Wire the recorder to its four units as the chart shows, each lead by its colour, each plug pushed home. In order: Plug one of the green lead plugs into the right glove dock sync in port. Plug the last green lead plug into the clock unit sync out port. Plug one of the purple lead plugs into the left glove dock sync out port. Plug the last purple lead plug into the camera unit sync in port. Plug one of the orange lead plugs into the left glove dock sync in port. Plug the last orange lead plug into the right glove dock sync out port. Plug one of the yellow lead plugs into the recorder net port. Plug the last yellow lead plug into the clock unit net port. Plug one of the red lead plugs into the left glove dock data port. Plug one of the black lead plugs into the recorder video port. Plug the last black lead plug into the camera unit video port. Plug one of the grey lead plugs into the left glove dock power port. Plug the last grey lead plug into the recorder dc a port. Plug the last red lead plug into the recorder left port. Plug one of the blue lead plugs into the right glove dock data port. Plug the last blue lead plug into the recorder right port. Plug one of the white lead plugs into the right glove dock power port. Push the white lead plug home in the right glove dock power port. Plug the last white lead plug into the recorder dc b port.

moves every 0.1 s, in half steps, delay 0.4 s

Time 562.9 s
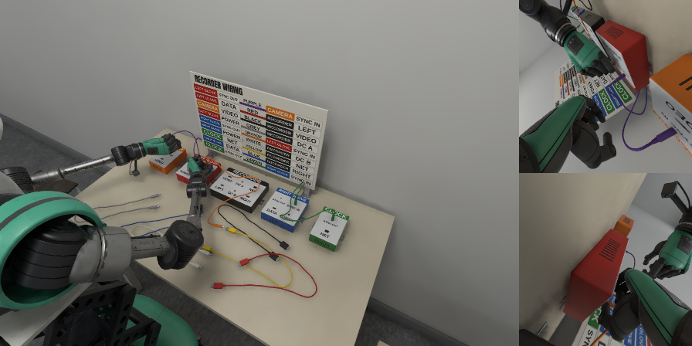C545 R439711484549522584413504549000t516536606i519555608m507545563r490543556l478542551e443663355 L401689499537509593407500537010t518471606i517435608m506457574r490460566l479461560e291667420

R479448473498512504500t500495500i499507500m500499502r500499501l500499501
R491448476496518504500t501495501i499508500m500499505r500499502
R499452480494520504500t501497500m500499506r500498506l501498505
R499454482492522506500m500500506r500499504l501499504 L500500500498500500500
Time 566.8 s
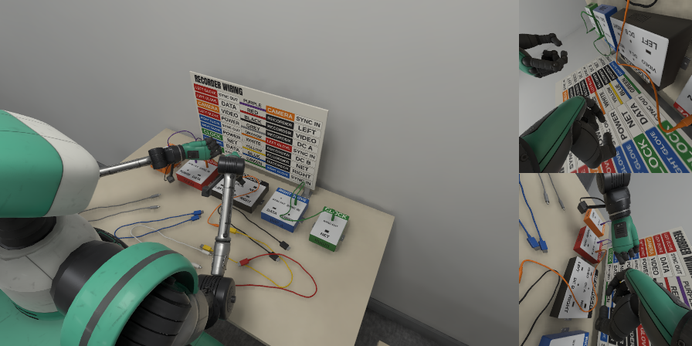C545 R477681431538588528441500581010t517529606i518565608m507543574r490540566l479539560e466676327 L450681474537518591407500537010t518471606i517435608m506457574r490460566l479461560e336658400

hold
hold
hold
hold
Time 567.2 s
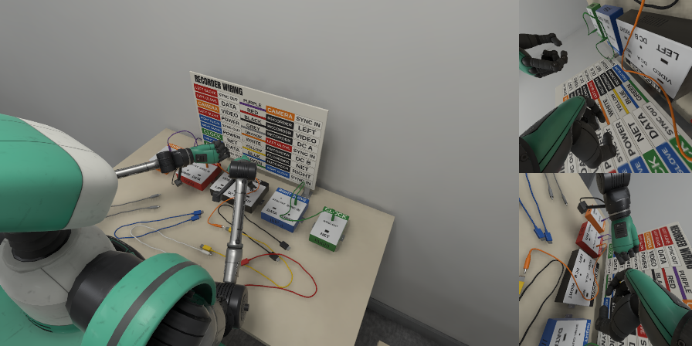C545 R483681428538588528441500581010t517529606i518565608m507543574r490540566l479539560e473676324 L456681471537518591407500537010t518471606i517435608m506457574r490460566l479461560e343658397

hold
hold
hold
hold
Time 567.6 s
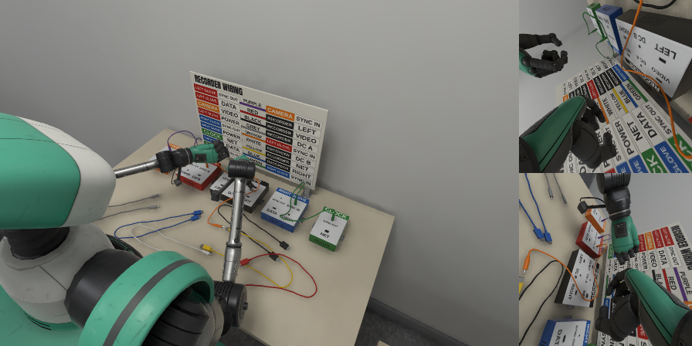C545 R482681428538588528441500581010t517529606i518565608m507543574r490540566l479539560e473676324 L455681471537518591407500537010t518471606i517435608m506457574r490460566l479461560e343658397

R483510487492480510500t500499500e536494496
R465522474483458517500e570486493
R459528468479448521500e586476496
R457530468477446521500e580468505
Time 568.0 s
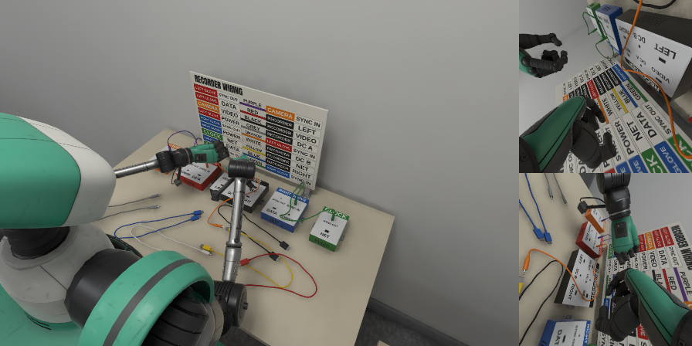C545 R482681428538588527441500581010t517529606i518565608m507543574r490540566l479539560e472676324 L455681471537518591407500537010t518471606i517435608m506457574r490460566l479461560e343658397

R455530468473446519500e569458515
R455530468471446517500e555454526
R455530468471446513500e536454536
R455534468470446511500e514460543
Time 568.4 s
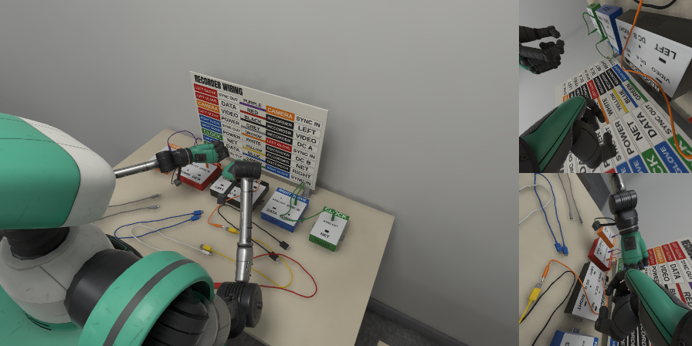C545 R476685424524593526424501565011t517528606i518565608m507543574r490540566l479539560e483673323 L455681471537518591407500537010t518471606i517435608m506457574r490460566l479461560e343658397

R455538468470446509500e500460550
R455548468470448505500e484464553
R457568470472452501500e466474551
R461586474474456499500
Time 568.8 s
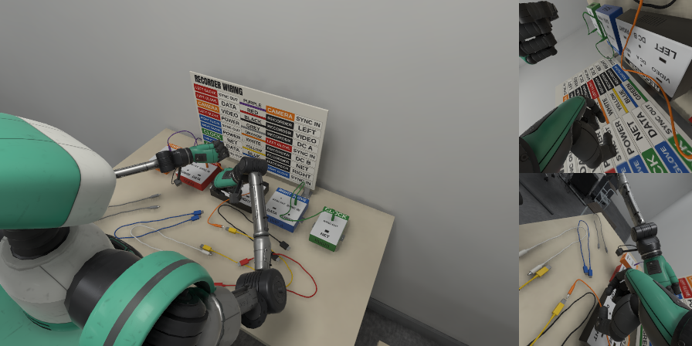C545 R465692417504599511404501528011t517528606i518565608m507543574r490540566l479539560e495663329 L455681471537518591407500537010t518471606i517435608m506457574r490460566l479461560e343658397

R471592481480466499500
R481582487488478499500
R490552492494490498500
hold
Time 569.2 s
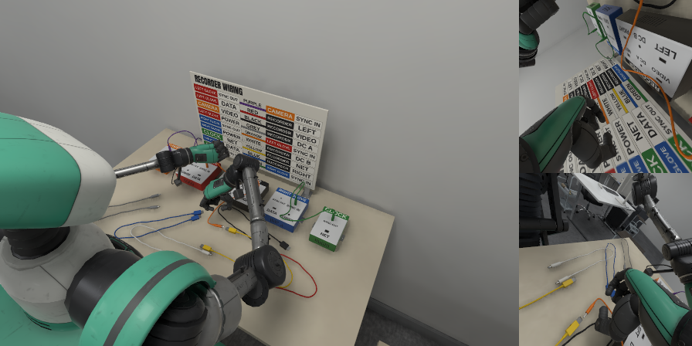C545 R457702411501600493400501497011t517528606i518565608m507543574r490540566l479539560e492658337 L455681471537518591407500537010t518471606i517435608m506457574r490460566l479461560e343658397

hold
R500500500502500500500
R500500500
R504494498 L500500496498496500500t500501500i500499500
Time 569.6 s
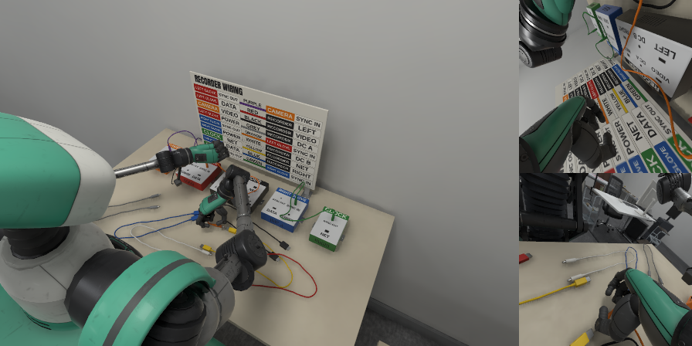C545 R452718407504598482402500479011t517528606i518565608m507543574r490540566l479539560e482656344 L455681471537518591407500537010t518471606i517435608m506457574r490460566l479461560e343658397

R522462489 L499504480484482505500
R545432476e569494473 L500506460468466509500
R572432461e594484462 L500506448460456508500
R590454450e590484452 L500508444456452506500
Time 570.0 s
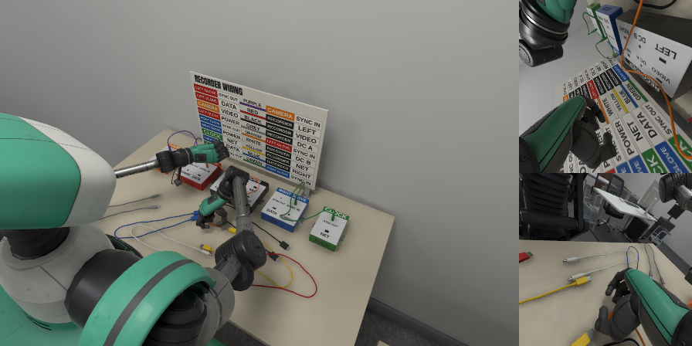C545 R453718407504599483402500479011t517528606i518565608m507543574r490540566l479539560e482657343 L455681471537518591407500537010t518471606i517435608m506457574r490460566l479461560e343658396

R601478444e577494443 L498508446456452504500
R603492444 L496508448456452500500
R601500444 L496510450456452496500
R598500446 L498510450456450492500
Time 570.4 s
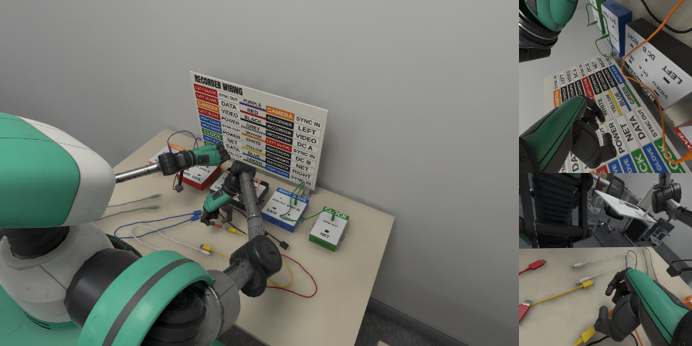C545 R460708403504599484402501479011t517528606i518565608m507543574r490540566l479539560e494655338 L454683465518536592402501519011t518472606i517434608m506457574r490460566l479461560e345663394

R590504450 L498510448456452488500
R578504457 L498510448459452484500
R545502474 L496512448461452482500
R516500491498500500500 L496512450463452480500
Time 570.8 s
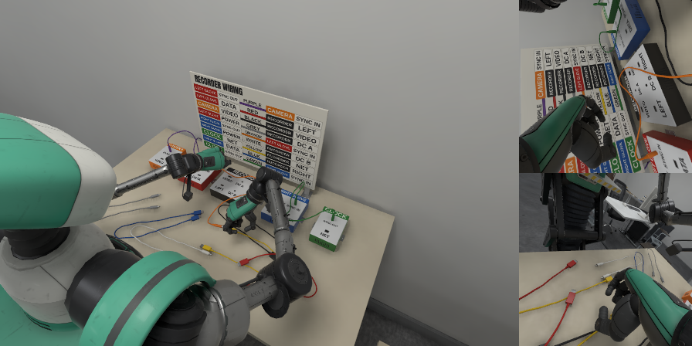C545 R483705390504599484402500479011t517528606i518565608m507543574r490540566l479539560e510655323 L452686453486565574402501481011t518472606i517434608m506457574r490460566l479461560e359671388

L496514450463452476500e531518467
L496516450465452472500e513512479
L494518450469452471500e499512478
L494522450471454469500e487512477
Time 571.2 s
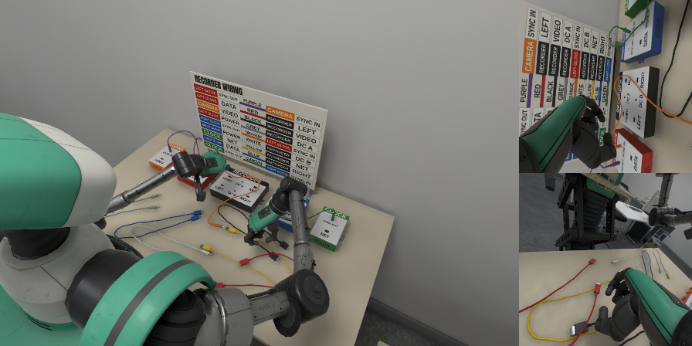C545 R496706383504599484402500480011t517528606i518565608m507543574r490540566l479539560e514654317 L451689443475583549412501453011t518472606i517434608m506457574r490460566l479461560e366674383

L496528450475454465500e481518465
L496538450478454463500e470518463
L496562452482456463500e462522446
L496584456485460467500e461522432
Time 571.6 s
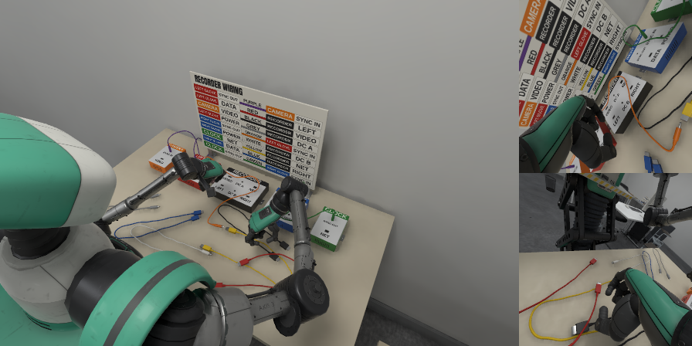C545 R496706383504598483402500479011t517528606i518565608m507543574r490540566l479539560e514654318 L450693430483597515435500424011t518472606i517434608m506457574r490460566l479461560e369678376

L495598468491470476500
L499590478495480484500
L498558490498490492500
L500522496
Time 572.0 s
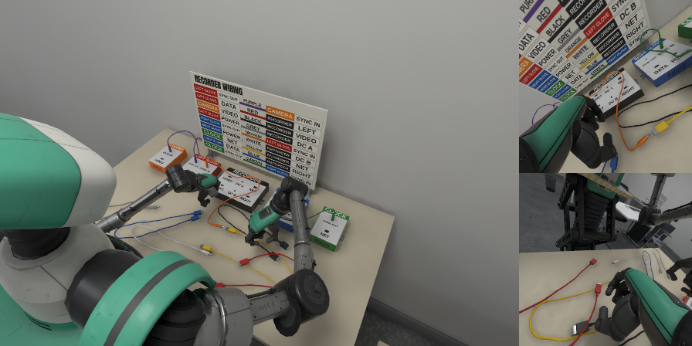C545 R496705383504598483402500479011t517528606i518565608m507543574r490540566l479539560e514654318 L450703419506600498462500407011t518472606i517434608m506457574r490460566l479461560e362682365

hold
hold
L508522496500502500500
L514544493
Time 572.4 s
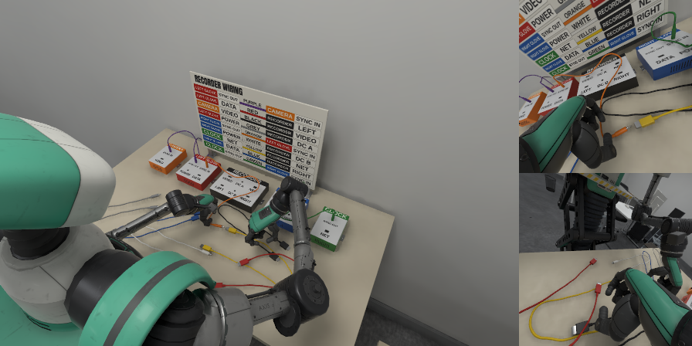C545 R496706383504598483402500479011t517528606i518565608m507543574r490540566l479539560e514654318 L450718415516599495474500403011t518472606i517434608m506457574r490460566l479461560e359684358

L514550491500502500500
L508538494
L504526498e496498506
L502518500e491496514
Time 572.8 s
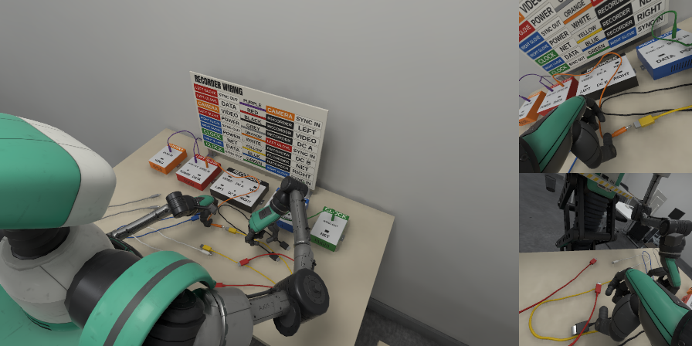C545 R496705383504598483402500479011t517528606i518565608m507543574r490540566l479539560e514654318 L451719415517599496474500403011t518472606i517434608m506457574r490460566l479461560e359684358

L500508500
hold
L500502500
L500502500i500501500
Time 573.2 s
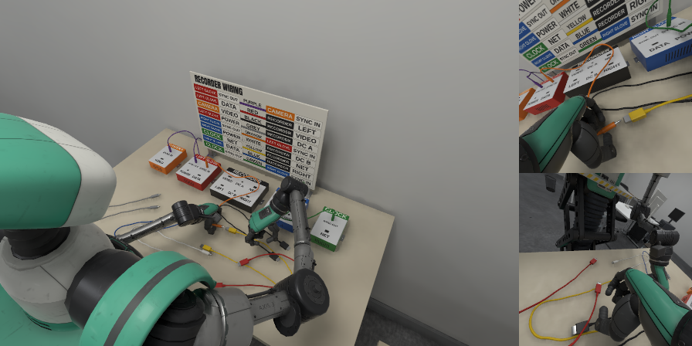C545 R496705383504598483402500479011t517528606i518565608m507543574r490540566l479539560e514654318 L453728414516599496473500404011t518472606i517434608m506457574r490460566l479461560e359684358

Lt499497500i500503500
Lt500495500i501505500
hold
Li500505500
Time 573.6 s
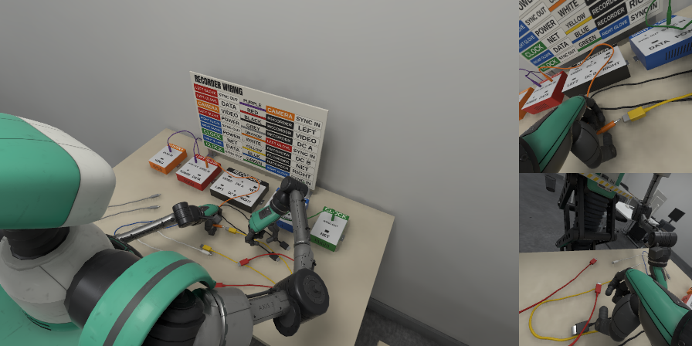C545 R496706383504598483402500479011t517528606i518565608m507543574r490540566l479539560e514654318 L453729414517599496473500404011t518472606i518434608m506457574r490460566l479461560e359684359

Li500505500
Lt500499501
Lt500498500i501505500
Lt500497500i501504500
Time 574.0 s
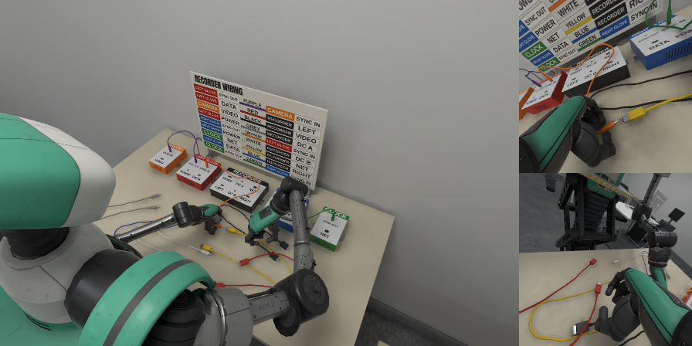C545 R496706383504598483402500479011t517528606i518565608m507543574r490540566l479539560e514654318 L453729414517599496473500404005t518468606i518439607m506457574r490460566l479461560e359684359

Lt500497500i501505500
L500496500t500499499i500502499
L500492500t500496498i500504498m500500498r500500498l500500498
L500486500t501492497i501507496m500500497r500500497
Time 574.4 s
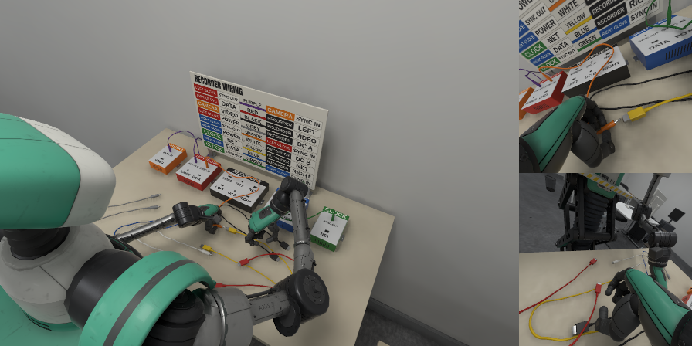C545 R496705383504598483402500479011t517528606i518565608m507543574r490540566l479539560e514654318 L453729414517599496473500404001t518466606i519444608m506457574r490460566l479461560e359684359

L500480500m500500497l501500497
L500478500m500500497r500500497
L500476500i501507496m500500497r500500497l501499498
L500476500m500500497l500500498
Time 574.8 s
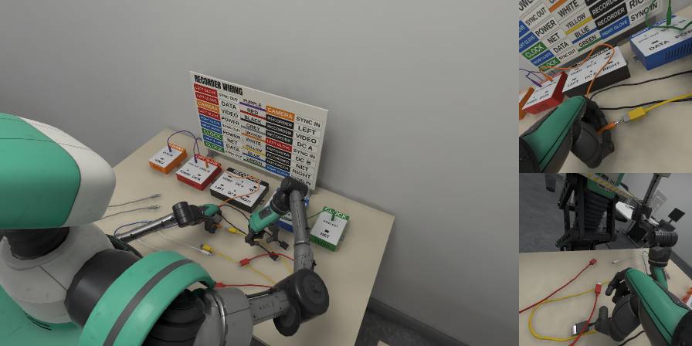C545 R496706383504598483402500479011t517528606i518565608m507543574r490540566l479539560e514654318 L453728414516599495473500404000t518465606i519445608m506457573r490460565l479461559e359684359

L500476500t500493496m500500497r500500497l500500498
L500484500
L500494500m500500497r500499497l500499498
hold
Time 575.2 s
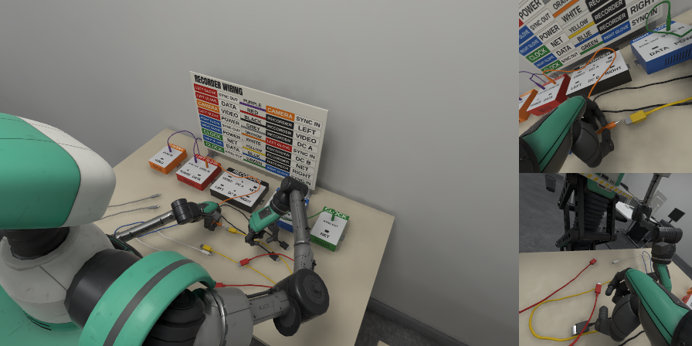C545 R496705383504598483402500479011t517528606i518565608m507543574r490540566l479539560e514654318 L453724414517599496473500404000t518464606i519445608m506457570r490460562l479460556e359684359

Lm500500497r500499498l500499498
L502492500500502500500t501492496i502508495m500499498r500499498l500499498
L508448502502508504500t501490495i502510494
L516402507504514510500m500499499r499499499
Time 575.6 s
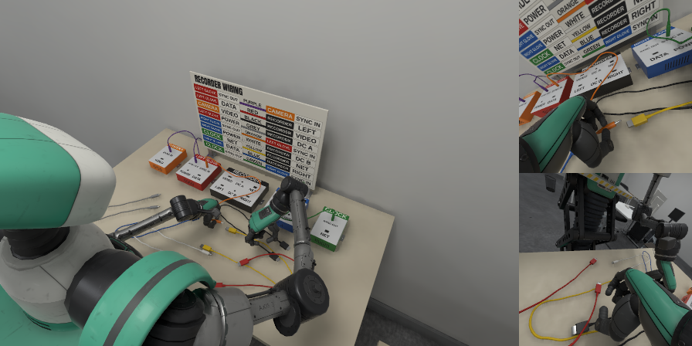C545 R496706383504598483402500479011t517528606i518565608m507543574r490540566l479539560e514654318 L453721414517599496473500404000t517464606i519445608m506457566r490459559l479460553e359684359

L533386513507526520500i502511494m500499499r499499499e545476580
R504494502504502500500 L547398520511538528500t502489495e555460607
R519464515518510503500 L553424528517546535500e562452601
R537434526534518507500 L559448527519550535500e558448589
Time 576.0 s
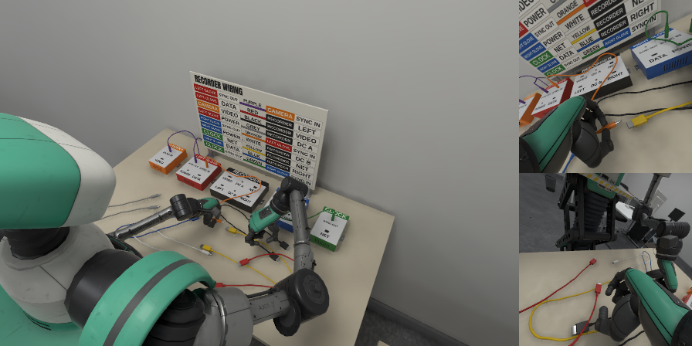C545 R496706383504598483402500479011t517528606i518565608m507543574r490540566l479539560e514654318 L454715414515599496470501405000t517464606i519445608m506456564r490458557l478458551e362683363

R549434534548524508500 L561466525523550533500e551442578
R552454536554528506500 L559474527527550531500
R552470538556528502500 L559480527529552527500
R554478538556528500500 L559486527531552525500
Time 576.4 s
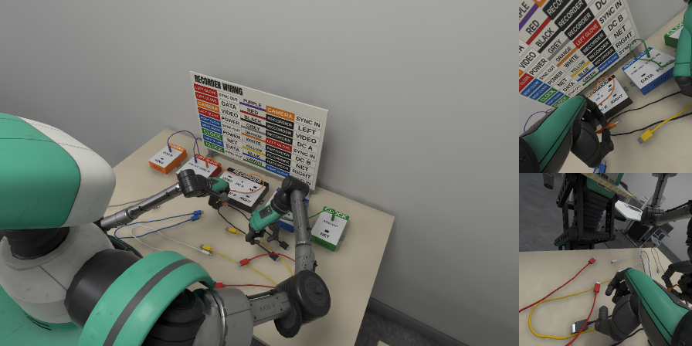C545 R498701385502600491401501484011t517528606i518565608m507543574r490540566l479539560e517652314 L462697419494600504446501416000t518464606i519446608m506455563r490458556l478458551e374674382

R554484538554528498500 L559490527535550522500
R554486538554530496500e505508438 L559492527537550518500
R552488538556530492500 L559494525537552514500
R552488538557528488500 L559494525538552512500
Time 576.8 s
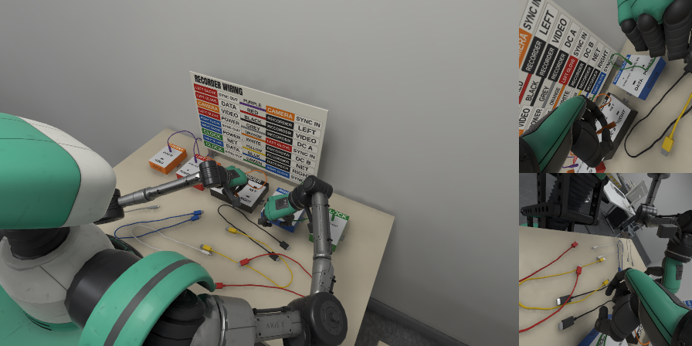C545 R509692394501596528400501502011t517528606i518565608m507543574r490540566l479539560e521652301 L474692425479593528419500441000t518464606i519445608m506455563r490458556l478458551e383664392

R552490538555528486500 L559496525540552508500
R550492540553528484500 L559496527542552504500
R550494540553530480500 L557498526542552500500
R550496540553530478500 L557500526540552496500
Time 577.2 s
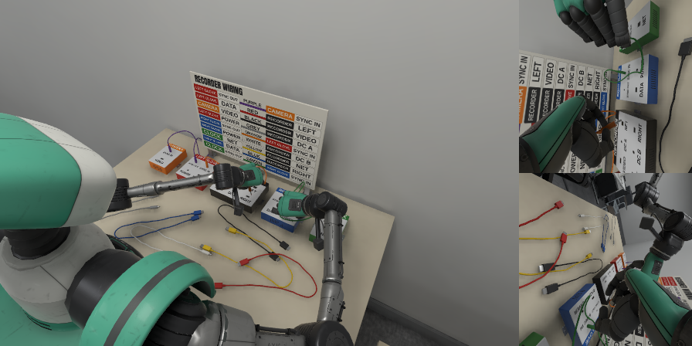C545 R519689402512582557402500520011t517528606i518565608m507543574r490540566l479539560e521654292 L485690430481581555405499468000t518464606i519445608m506455563r490458556l478458551e387660395

R552502540551530474500 L557502526540552492500
R552512540549530472500 L557506526540552490500
R546530536543528474500 L555518526539550486500
R539550530535524475500 L547530524533546485500
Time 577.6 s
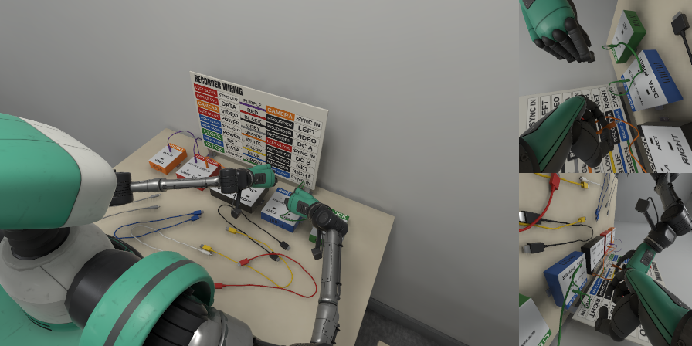C545 R532685411536549579409500541011t517528606i518565608m507543574r490540566l479539560e514662285 L499688437506559581400499508000t518464606i519445608m506455563r490458556l478458551e388655398

R521542517521514485500 L528528511518530491500
R504520506508506494500 L510514500506514496500
R498502500502502498500
hold
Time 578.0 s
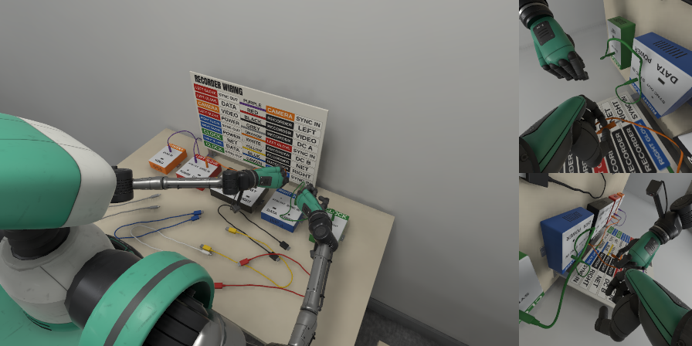C545 R542686418555519582417500556011t517528606i518565608m507543574r490540566l479539560e504672289 L511688442535536587407500537000t518464606i519445608m506455563r490458556l478458551e390655398

hold
hold
hold
L500502500
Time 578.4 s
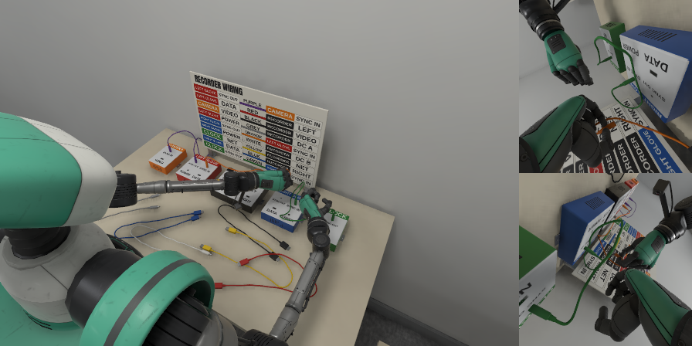C545 R545690420561507579421500561011t517528606i518565608m507543574r490540566l479539560e495677295 L515691443547528584413500549000t518464606i519445608m506455563r490458556l478458551e392656395

hold
L500500500
hold
hold
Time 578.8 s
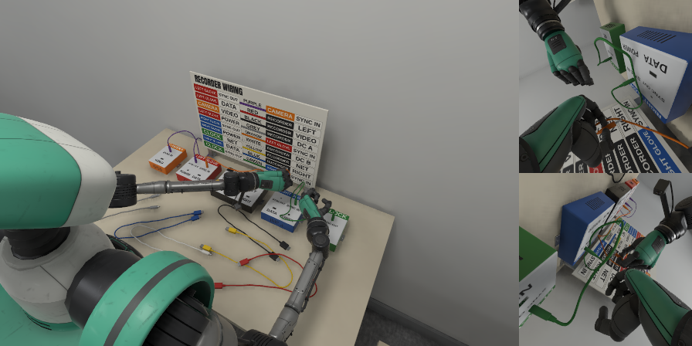C545 R545691420561507579421500561011t517528606i518565608m507543574r490540566l479539560e494677295 L515691443547528583413500549000t518464606i519445608m506455563r490458556l478458551e392657395

L499528488506500496500
L495554476510500494500
R500500500 L493570474t501490495i502511492r500499500
L495560484506500498500
L496550492
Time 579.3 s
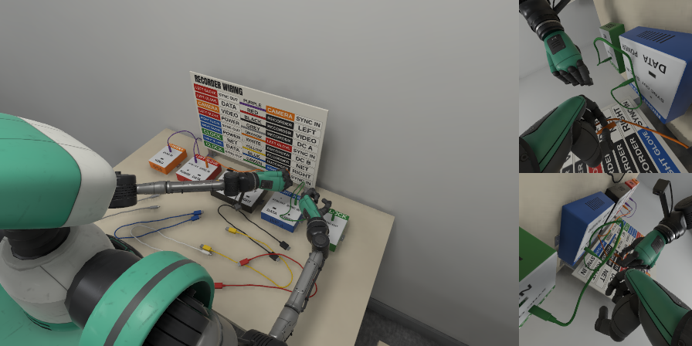C545 R545691420561507579421500561011t517528606i518565608m507543574r490540566l479539560e494677295 L515692443548528583413500549000t518464606i519445608m506455563r490458556l478458551e392657395

L498538494
L500520498t501491495i499510493
L500514498t501495497i499507495r500500499
L500512498t501496498i498506496
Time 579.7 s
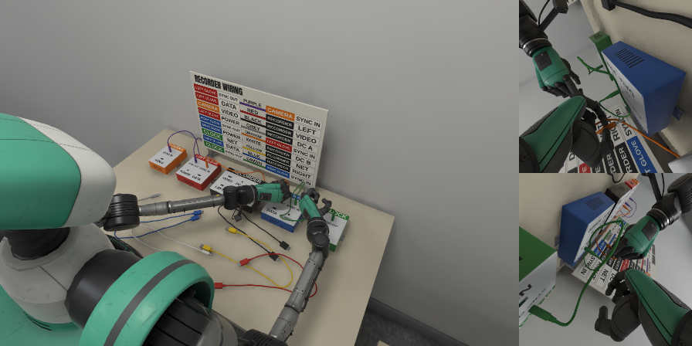C545 R545691420561507579421500561011t517528606i518565608m507543574r490540566l479539560e494677295 L514702440548522585413500550000t518464606i521446608m506455563r490457556l478458551e395667381

L498510500
L498508500t503494498
Lt504493497i500507496
Lt505492497i501508495
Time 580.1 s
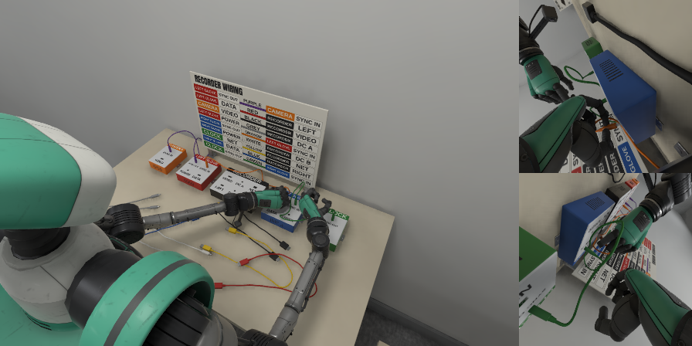C545 R545691421561507579421500561011t517528606i518565608m507543574r490540566l479539560e494677295 L514708439549521585413500550000t517464606i522446608m506455563r490457556l478458551e400669374

Lt504490496i501509494
Lt505489495i502510493
L498496502t505488495i502511493
L498488500
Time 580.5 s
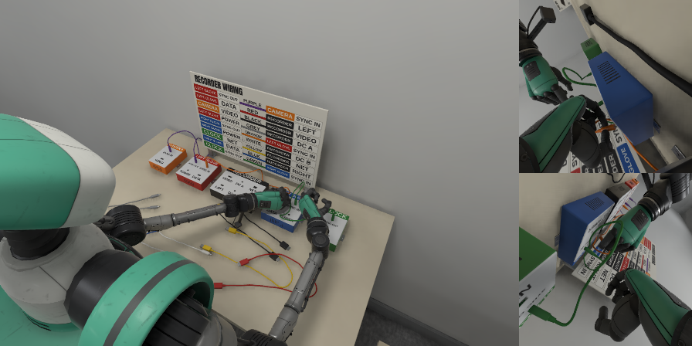C545 R545690420561507579421500561011t517528606i518565608m507543574r490540566l479539560e494677295 L514709439549521585413500550000t516465606i519446608m506455563r490457556l478458551e400669373

L500482500
L500478500t503491496i502510494
L500478500t501495498i501507496
L498484500
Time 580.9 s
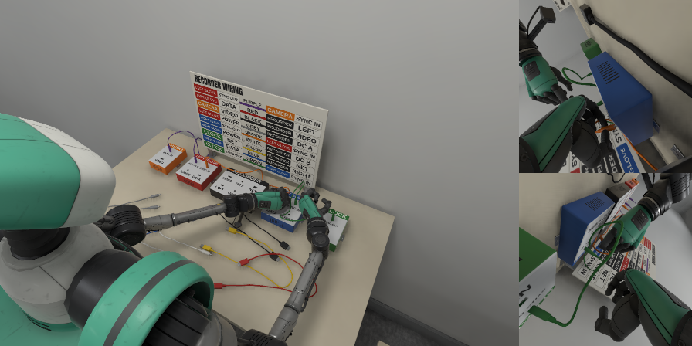C545 R545691420561507579421500561011t517528606i518565608m507543574r490540566l479539560e494677295 L514709439548521585413499550000t517464606i519446608m506455563r490457556l478458551e399669375

L500490500
hold
hold
hold
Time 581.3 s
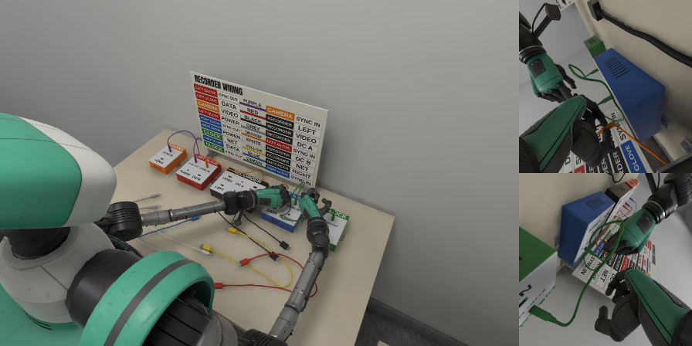C545 R545691421561507579421500561011t517528606i518565608m507543574r490540566l479539560e494677295 L514705439548522585413499550000t519464606i519445608m506455563r490457556l478458551e396669377

L502510502
L506522502502500502500
L504524498
L502516498
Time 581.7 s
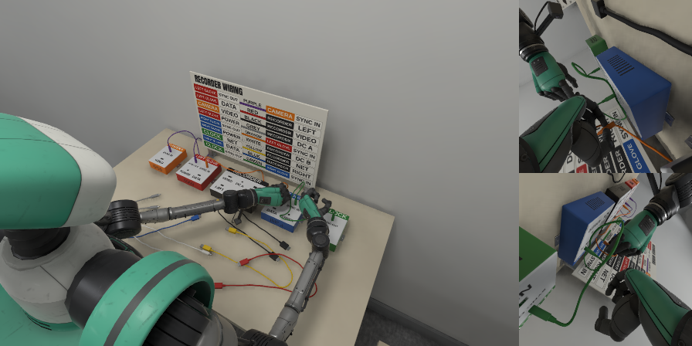C545 R545691421561507579421500561011t517528606i518565608m507543574r490540566l479539560e494677295 L514704439548521585413500550000t519464607i519445608m506455563r490457556l478458551e396669379

L498512500
L500510498
hold
Lt501494497i501507495
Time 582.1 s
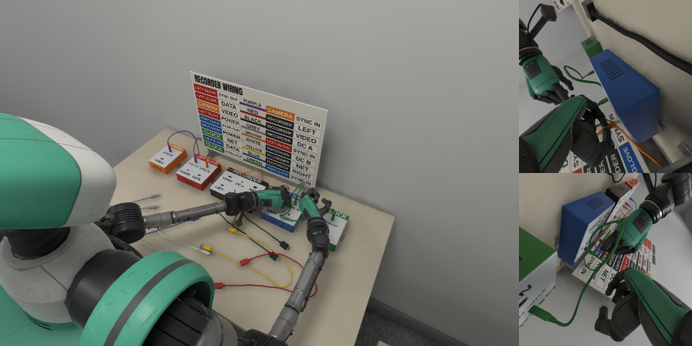C545 R545691421561507579421500561011t517528606i518565608m507543574r490540566l479539560e494677295 L515708439548521585413498550000t519464607i519445608m506455563r490457556l478458551e399669375

Lt501493496i501508494
Lt502492496i502509494
L498502500t502489494i503512492
L496504498t503483491i504516488r500500501
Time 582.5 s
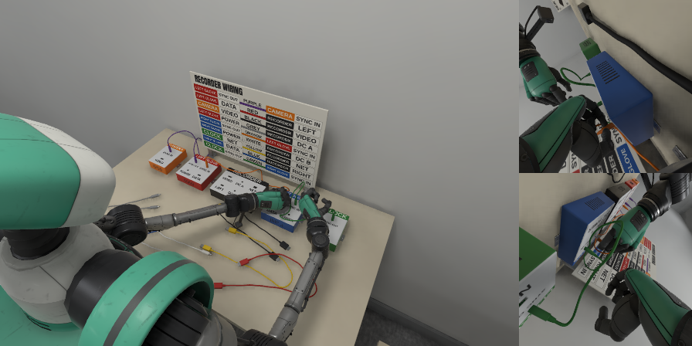C545 R545690420561507579421500561011t517528606i518565608m507543574r490540566l479539560e494677295 L515709439548521585413498550000t518464607i519445609m506455563r490457556l478458551e401669373

L494506496
L496510496t503482490i504517487e496502502
L498512498r500500499
L500512500
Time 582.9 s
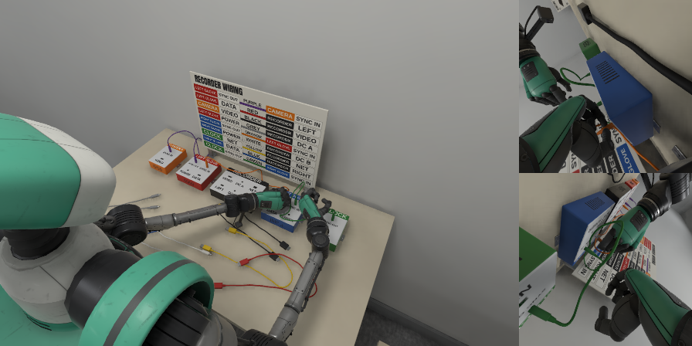C545 R545691420561507579421500561011t517528606i518565608m507543574r490540566l479539560e494677295 L514709439548521585413498550000t518464606i519446608m506455563r490457556l478458551e401669373

L498516498
L498518498
L498520498
L498522500
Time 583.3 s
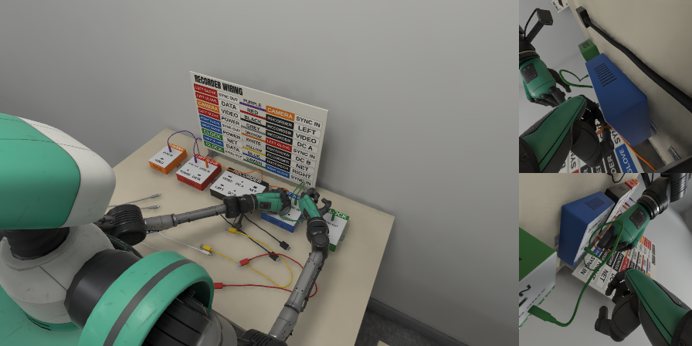C545 R545690420561507579421500561011t517528606i518565608m507543574r490540566l479539560e494677295 L514710439548520585413499550000t518464606i519446608m506455563r490457556l478458551e401669373

L498524500498500502500
hold
hold
hold
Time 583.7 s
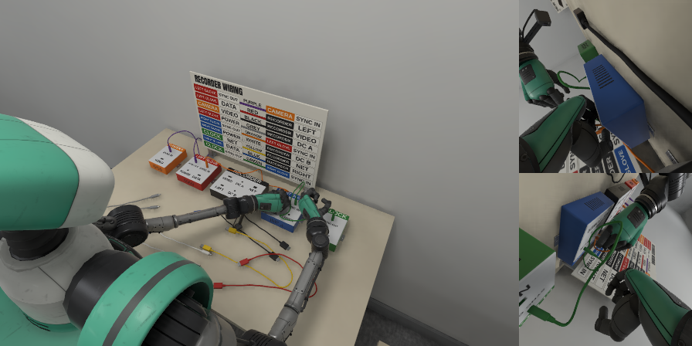C545 R545690420561507579421500561011t517528606i518565608m507543574r490540566l479539560e494677295 L514712439548520585413499550000t517463606i519446608m506455563r490457556l478458551e403668372

R506464498498500502500 L498508500t503487493i503513491
R510432490496500504500 L500502500t501495498i501505497e490504508
R523430473488500509500 L500500500t500501500i500499500e492502508
R532458457481500515500 L498496498t500501500e492504504
